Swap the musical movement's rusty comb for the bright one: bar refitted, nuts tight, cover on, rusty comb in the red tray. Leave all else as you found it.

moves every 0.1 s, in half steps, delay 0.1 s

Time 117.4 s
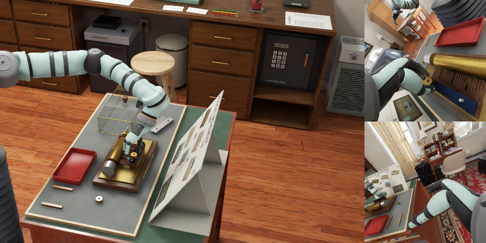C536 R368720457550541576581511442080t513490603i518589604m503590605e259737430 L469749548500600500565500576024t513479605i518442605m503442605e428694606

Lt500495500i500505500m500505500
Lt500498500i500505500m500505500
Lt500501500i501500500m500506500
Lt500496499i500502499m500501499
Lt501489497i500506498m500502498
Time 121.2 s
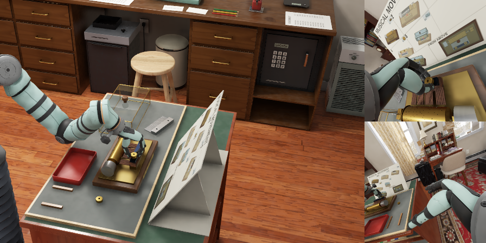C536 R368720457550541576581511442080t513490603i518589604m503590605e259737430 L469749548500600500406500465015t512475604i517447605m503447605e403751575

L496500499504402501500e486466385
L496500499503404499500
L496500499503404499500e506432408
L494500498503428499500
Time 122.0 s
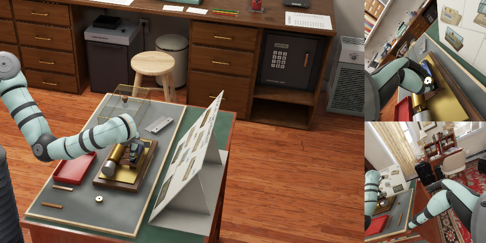C536 R368720457550541576581511442080t513490603i518589604m503590605e259737430 L469749548500600500487500401015t513475604i517447605m503448605e398736536

Lt501491498i500505499m500502500
L497500498500512500500t500501500i500501500m500501500
L497498498500550500500i500499500m500499500
L496496499499588502500t500502500i500499500m500499500
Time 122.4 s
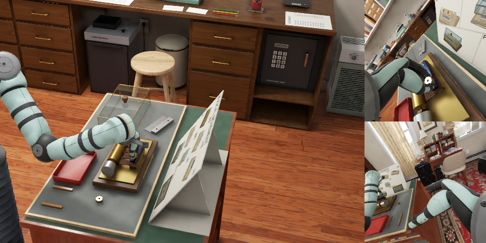C536 R368720457550541576581511442080t513490603i518589604m503590605e259737430 L469748548500600500479500402017t513476604i518445605m503447605e397737536

L497498498499604502500t499502500i500498500m500498500
L498500496500608500500t500502500i500498500m500497500
L497500498500610500500t500503500i500497500m500496500
L497500498499610502500e516530619
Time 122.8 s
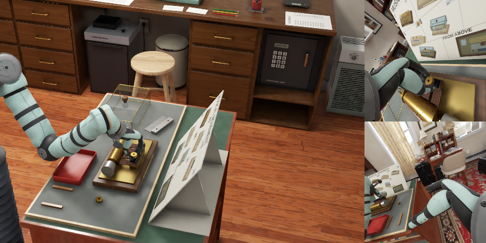C536 R368720457550541576581511442080t513490603i518589604m503590605e259737430 L469748548500600501422500437021t513478604i518443606m503445605e396750553

L497500498499608502500i500499500m500498500
L496500499499608502500m500498500
L496500499497608501500
L497498501496608502500
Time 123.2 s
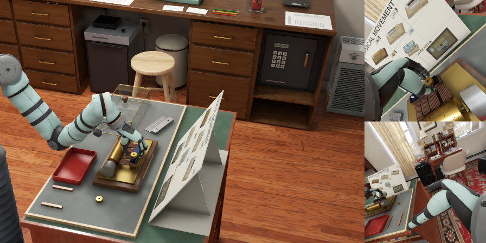C536 R368720457550541576581511442080t513490603i518589604m503590605e259737430 L468748548500600502403499524026t513480604i518441606m503441605e398754573

L497498501498608503500
L497498501497608501500i500499500m501500500
L497498501497608501500e543460541
L498498499496608502500
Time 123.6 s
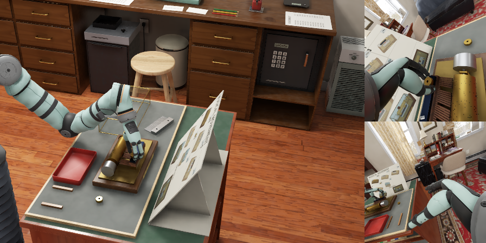C536 R368720457550541576581511442080t513490603i518589604m503590605e259737430 L468748548500600502452498588027t513480604i518441606m503441605e405750587

L498498499498608503500
L498498499499608502500e560420533
L498498499497608501500e561404534
L499498502497600501500e556400521
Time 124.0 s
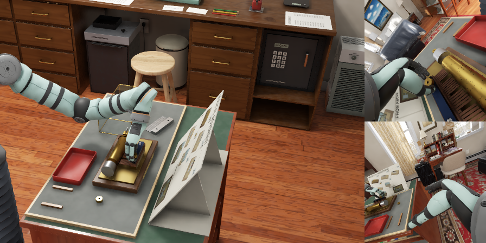C536 R368720457550541576581511442080t513490603i518589604m503590605e259737430 L468749547500600502532498595028t513481604i518440606m504441605e416737592

L499498504496560502500
L498496503499518502500
L496498502500502500500
L497498501
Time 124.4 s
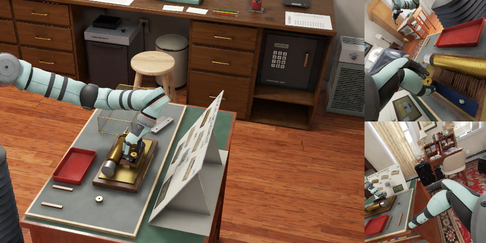C536 R368720457550541576581511442080t513490603i518589604m503590605e259737430 L468749548499600501565500576028t513481605i518440606m504441605e424723594

Lt499497500i500504500m500503500
Lt499495500i500506500m500505500e502492508
L496500499500498500500i500506500m500505500
Lt500495500i500506500m500505500
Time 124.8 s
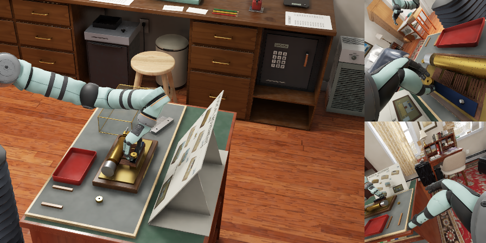C536 R368720457550541576581511442080t513490603i518589604m503590605e259737430 L469749548499600500564500577021t512478605i518444606m504444605e424723595

L496500499500498500500t500501500i500506500m500505500e501492510
L497500498500496500500i500502500m500505500
L497500501501490498500t501495499i500504499m500501499
L497500501501454498500t501487497i500507497m500502498
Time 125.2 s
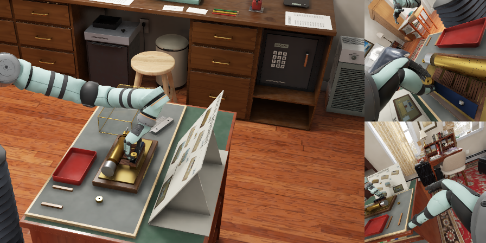C536 R368720457550541576581511442080t513490603i518589604m503590605e259737430 L468749548499600500562500579019t512479605i518447606m504448606e424722596

L496500499500414500500t502481495i499511496m500503498
L496500499500396500500t502482494i499511496m500505498e453554555
L497500498501394498500t503482494
L497500498501394498500t503483495i499511496e454540544
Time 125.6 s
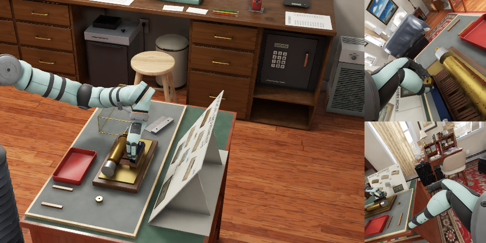C536 R368720457550541576581511442080t513490603i518589604m503590605e259737430 L468749548499600501502499600015t511476604i518448605m504447605e417730605

L498500499498394499500
L498500499498394499500m500506498e469524525
L497500498501392498500e481518507
L497500498501392498500
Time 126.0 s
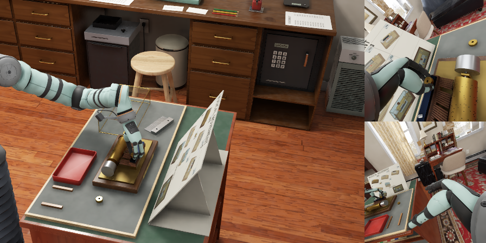C536 R368720457550541576581511442080t513490603i518589604m503590605e259737430 L469749548499600500429499570015t512475604i518447606m503447605e410736612

L497500498500394500500e502514472
L497500498500394500500
L495500497500396500500e504528426
L495498497503406499500e489542401
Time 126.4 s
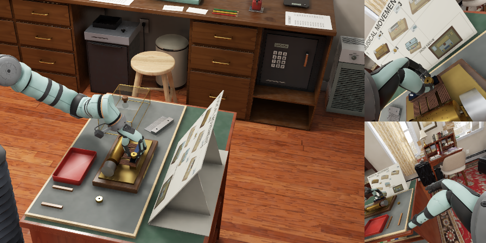C536 R368720457550541576581511442080t513490603i518589604m503590605e259737430 L469749548500600499400500496015t513475604i518447606m503448605e411739603

L498498496503418499500e468552368
L499498497501418498500
L497500501502406501500
L494500501503398502500
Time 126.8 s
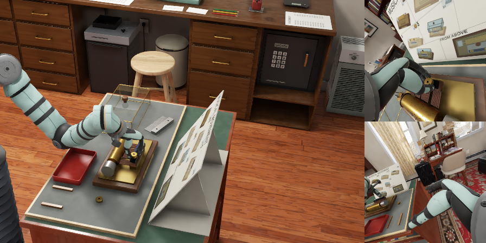C536 R368720457550541576581511442080t513490603i518589604m503590605e259737430 L470748548501600498418499442015t511477605i518449605m503449605e404750569

L493502500506394502500
L494502498506408502500
L492502497504450501500e511456462
Le509486497
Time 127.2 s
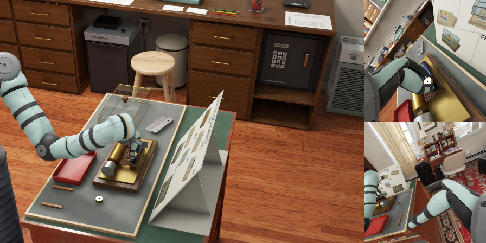C536 R368720456550541576581511442080t513490603i518589604m503590605e259737430 L469748548500600499481499402015t512476605i518449605m503448605e399739540

L495500497
hold
Lt501488497i499507498m500503499
Lt500497500i500502500m500501500
L495500497499518502500t500501500i500499500m500499500
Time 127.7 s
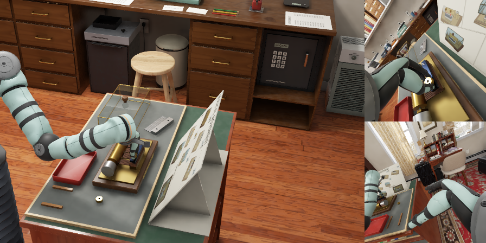C536 R368720457550541576581511442080t513490603i518589604m503590605e259737430 L469748548500600501488501401015t513476605i518448605m503448605e398737537

L495498497499558502500t500502500i500499500m500499500e500544550
L497498498500594500500t500502499i500499499m500498499
L497498498500608500500t500503499i500499499m500497499
L497500498499608502500t500505500i500495500m500494500
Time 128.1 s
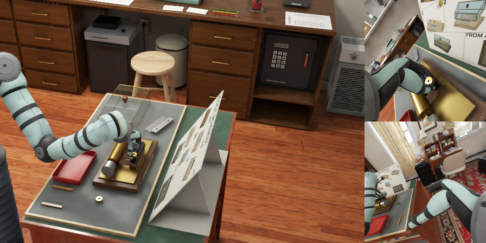C536 R368720457550541576581511442080t513490603i518589604m503590605e259737430 L469748548500600500450500413020t513478605i518445606m503447605e396745545

L498502496499608502500t500503500i500495499e518538623
L498502496499608502500i500496500
L496500499499608502500t500499500i500499500e523510627
L496498499497608501500e528494634
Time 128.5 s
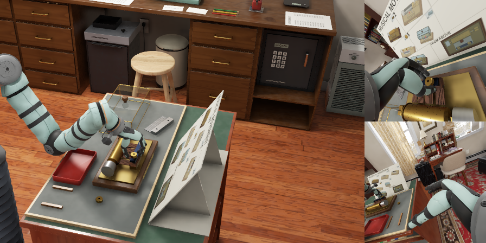C536 R368720457550541576581511442080t513490603i518589604m503590605e259737430 L469748548500600501403500477028t513482605i518441605m503441605e398754567

L496498499496608502500
L497500501498608503500
L497498501498608503500
L497496501496606502500e531468540
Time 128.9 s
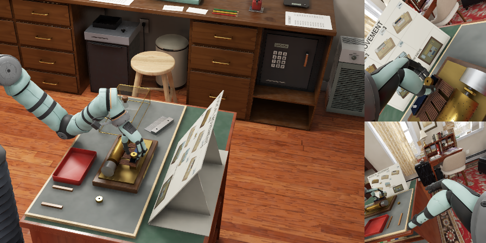C536 R368720457550541576581511442080t513490603i518589604m503590605e259737430 L468748548500600502417499556028t513481605i518441605m503441605e403751588

L497496501496608502500
L498498499496608502500e544452510
L500498500496606502500
L498500499499606502500
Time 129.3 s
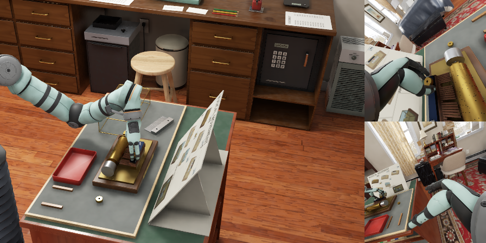C536 R368720457550541576581511442080t513490603i518589604m503590605e259737430 L468748548500600501486499599027t513481605i518441605m503441605e411743594

L498500499500606500500e558406515
L499500502497592501500e552404513
L499498504497550501500t499500500
hold
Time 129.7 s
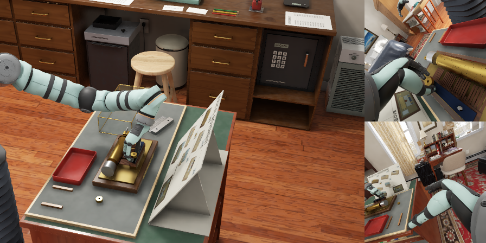C536 R368720457550541576581511442080t513490603i518589604m503590605e259737430 L469749548500600500559500580028t513481605i518441605m503441605e423725595

hold
hold
hold
Lt500495500i500504500m501504500
L496500499502498501500t500494500i500505500m501505500
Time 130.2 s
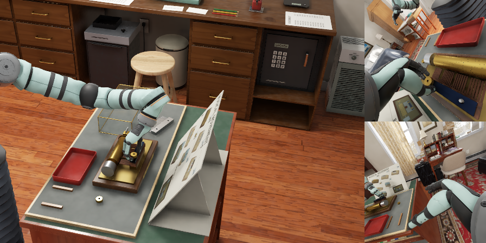C536 R368720457550541576581511442080t513490603i518589604m503590605e259737430 L469749548500600500564500576028t513481605i518441605m503441605e424723595

Li500506500m500505500
L496498499500498500500t500495500i500506500m500505500
Lt500501500i500506500m500505500
L497500498501490498500i500501500m500506500
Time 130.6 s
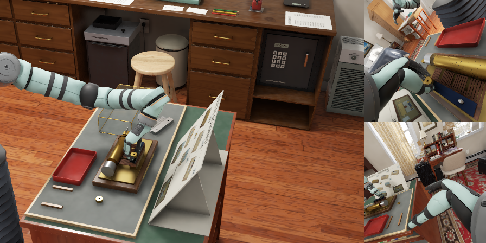C536 R368720457550541576581511442080t513490603i518589604m503590605e259737430 L469749548499600500564500577019t512477605i518446606m503446606e424723595

L497500498501452498500t501494498i499504498m500501499
L496500499500412500500t501486496i499507497m500501498
L497500501500396500500t502479494i499510497m500503498
L496500499501394498500i499510497m500504498e450554546
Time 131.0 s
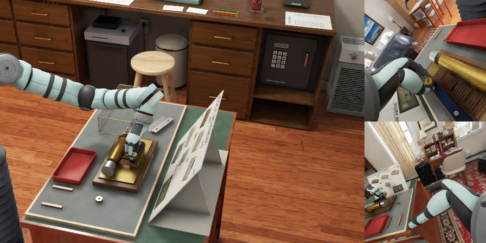C536 R368720456550541576581511442080t513490603i518589604m503590605e259737430 L469749548499600501542499591017t512478605i518448605m503448606e419729600

L497500498499394497500
L498500496498394499500t503483495i499512496m501506498e459538528
L497500498500394500500e467530517
L497500498500394500500
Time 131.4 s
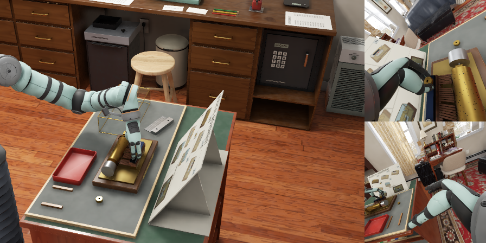C536 R368720457550541576581511442080t513490603i518589604m503590605e259737430 L469749548499600500453499588015t511475604i517447606m503447605e410738608

L497500498501394498500e491518489
L497500498503394499500
L495502497502394501500e501522441
L495500497500392500500
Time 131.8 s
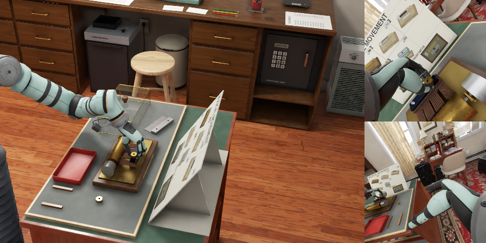C536 R368720457550541576581511442080t513490603i518589604m503590605e259737430 L469749548499600500404499526015t512475605i518447606m504447606e409742603

L497500498503392499500e481538374
L499500497503392499500e464530338
L498500499503394499500
L496500499503394502500i500509496m500503498
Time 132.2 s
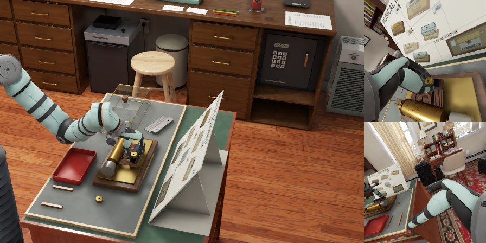C536 R368720457550541576581511442080t513490603i518589604m503590605e259737430 L469748548500600498415499447016t512477605i518449605m504449605e404750571

L496502499503394502500
L494502498506402502500t504480494i500509497e505430402
L493500496506440502500
hold
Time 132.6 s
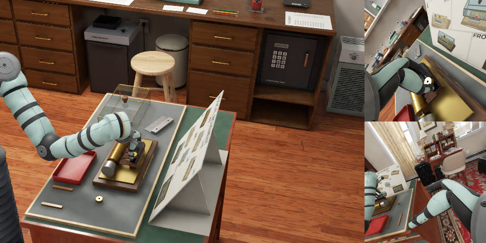C536 R368720456550541576581511442080t513490603i518589604m503590605e259737430 L469749548500600498470498405016t511477605i518449605m504448605e399739540

L497500498503498499500
hold
hold
L497500498500504500500t503487496i498508497
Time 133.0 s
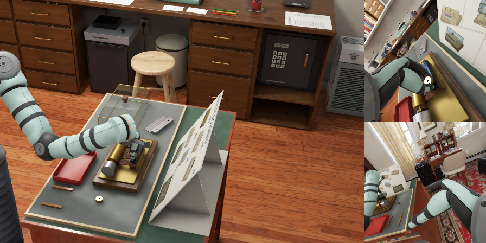C536 R368720457550541576581511442080t513490603i518589604m503590605e259737430 L469748548500600500488500401015t512475605i519448605m504447605e399736537

L496500499500512500500t501496499i499503499m500502499
L496498499500548500500t500501500i501500500m500499500e501538542
L497496498500586500500t499502500i501499500
L497496498500604500500t499502500i501499500m500498500
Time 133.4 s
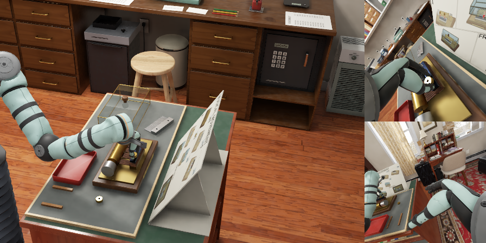C536 R368720457550541576581511442080t513490603i518589604m503590605e259737430 L469748548499600500471500404017t513476605i519446606m504447605e397740540

L497498498500608500500t499502500i500498500m500498500
L497500498499608502500t500505500i500495500m500495500e516540624
L496500499499606502500t500504500i499495500
L496500499499608502500t500502500m500497500
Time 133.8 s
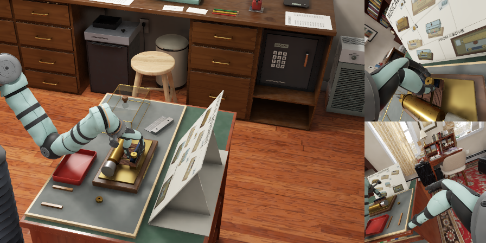C536 R368720457550541576581511442080t513490603i518589604m503590605e259737430 L469748548500600501411500455023t512479605i519444606m504444605e397752560

L497500498497608501500e528500634
L496500499496608502500i499500500
L496500502498606503500
L497498501498606503500
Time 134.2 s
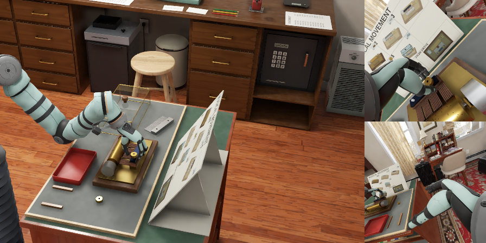C536 R368720457550541576581511442080t513490603i518589604m503590605e259737430 L469748547500600502406499535028t512481605i518440606m504441605e402753583

L497496501496606502500e529466546
L497496501496608502500
L498496499496608502500e544452513
L499498502496606502500
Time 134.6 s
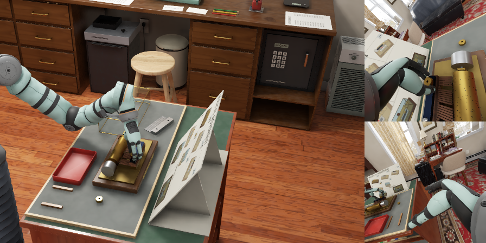C536 R368720457550541576581511442080t513490603i518589604m503590605e259737430 L468748548500600502462498592028t512481605i518440606m504441605e408746594

L498500499499606502500
L498500499500608500500e559410513
L499500502498598499500e556402514
L499498504499558502500
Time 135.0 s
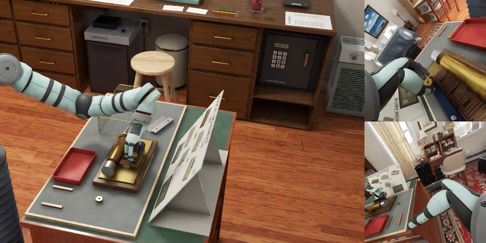C536 R368720457550541576581511442080t513490603i518589604m503590605e259737430 L468749547500600501543499590028t512481605i518440606m504441605e420731594

L498498503499518502500
hold
hold
Lt500495500i500505500m500503500
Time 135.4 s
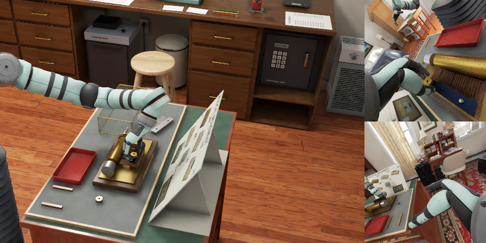C536 R368720457550541576581511442080t513490603i518589604m503590605e259737430 L469749548499600500565501576028t512481605i518440606m504441605e424723595

L497500498501498498500t500493500i500507500m500505500
Li500507499
L496498499500498500500i500507499m500505500
L496498499500496500500t500499499i500502499m500505500
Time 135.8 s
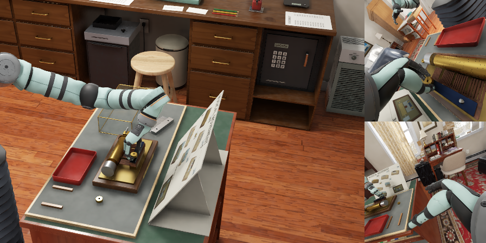C536 R368720457550541576581511442080t513490603i518589604m503590605e259737430 L469749548500600500564500577019t512477605i518446606m504445605e424723595

L497500498500490500500m500505500
L497500498500454500500t501493498i499503499m500501499
L496500499501414498500t501486497i499507498m500501499
L494500501501396498500t502482495i499509497m500502498
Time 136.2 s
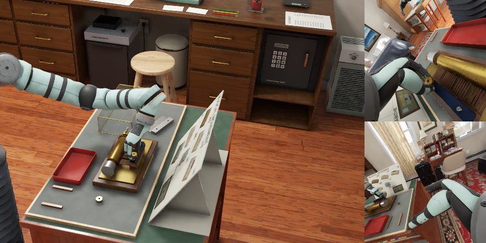C536 R368720457550541576581511442080t513490603i518589604m503590605e259737430 L469749548499600501542500591018t512478605i518447605m504448605e422726597

L496500499500392500500t503482495i500510497m500503498e450554546
L497500498498392499500t504482495i500511497m500505498
L498500496500392500500t505482495m500506498e458538527
L498500496501394498500t505482494
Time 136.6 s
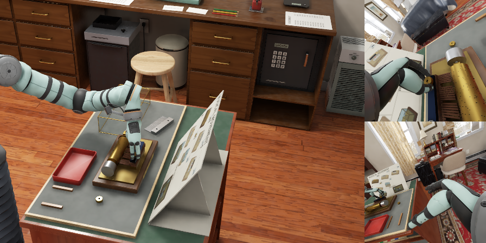C536 R368720457550541576581511442080t513490603i518589604m503590605e259737430 L469749548499600501462499593015t511475605i519447605m503447605e412737607

L497500498501394498500i498511496e478524504
L495500497500394500500
L496500495500392500500e498518467
L496500495501392498500
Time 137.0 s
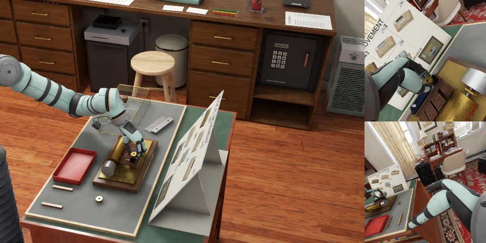C536 R368720457550541576581511442080t513490603i518589604m503590605e259737430 L469749548499600500407499536015t512475605i518447606m503447605e409741606

L496500495503392499500e494532409
L498500496503392499500
L499498497501392498500e464530341
L498498499503392499500
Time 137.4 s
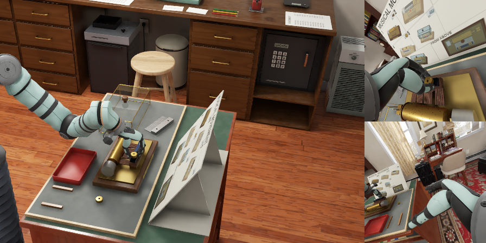C536 R368720457550541576581511442080t513490603i518589604m503590605e259737430 L469748548500600499410499456015t513476605i517448605m503449605e407748582

L496500499504392501500
L496500499504392501500
L496500499504402501500e505430402
L493500496504440501500t501481494m501503498
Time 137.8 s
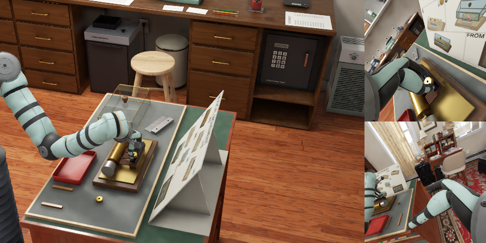C536 R368720456550541576581511442080t513490603i518589604m503590605e259737430 L469748548500600498470498404015t513476605i517448605m503449605e399743546

L493500496
L495500497503498499500
hold
Lt501486496i500509497m500504499
